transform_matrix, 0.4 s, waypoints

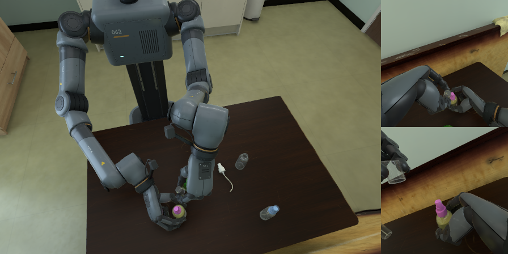R 770 56 45, 28 82 -51, 94 -33 0, 26, tips 17 22 123, 25 62 124, 6 68 124, -14 42 57. L 737 68 194, -11 -38 -92, -99 -1 12, 4, tips 16 -32 123, 25 -61 125, 6 -45 63, -14 -43 56. Camera 900 50 766, -52 12 -84, 21 98 1
right matrix: 0.171 0.943 0.284 0.770 0.475 -0.331 0.815 0.056 0.863 -0.005 -0.505 0.045; gripper: 0.026; thumb: 0.017 0.022 0.123; index: 0.025 0.062 0.124; middle: 0.006 0.068 0.124; ring: -0.014 0.042 0.057
left matrix: 0.048 -0.993 -0.106 0.737 -0.926 -0.005 -0.377 0.068 0.374 0.116 -0.920 0.194; gripper: 0.004; thumb: 0.016 -0.032 0.123; index: 0.025 -0.061 0.125; middle: 0.006 -0.045 0.063; ring: -0.014 -0.043 0.056

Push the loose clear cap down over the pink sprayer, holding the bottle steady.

right matrix: 0.171 0.944 0.283 0.770 0.474 -0.331 0.816 0.056 0.864 -0.005 -0.504 0.044; gripper: 0.012; thumb: 0.016 0.039 0.119; index: 0.024 0.055 0.122; middle: 0.006 0.057 0.120; ring: -0.013 0.042 0.057
left matrix: 0.063 -0.988 -0.144 0.770 -0.786 0.040 -0.617 0.065 0.615 0.151 -0.773 0.155; gripper: 0.000; thumb: 0.020 -0.048 0.118; index: 0.024 -0.044 0.119; middle: 0.006 -0.044 0.064; ring: -0.013 -0.042 0.056
